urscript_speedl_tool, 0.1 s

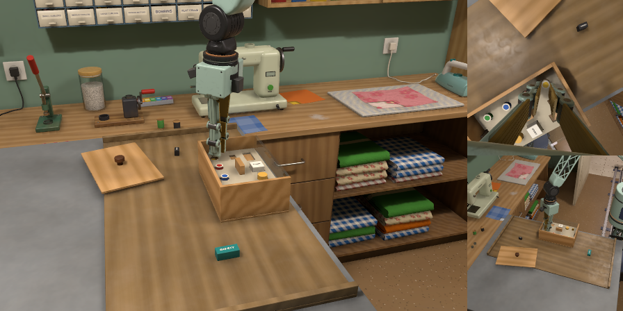R -47 513 1121, -5 100 2, 41 0 91, 20. Camera 622, 0 44 90, 100 0 0

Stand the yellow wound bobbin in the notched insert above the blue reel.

speedl(in_tool([-0.006, -0.008, 0.023, 0.00, 0.00, 0.00]), a=5)
rq_move(232)
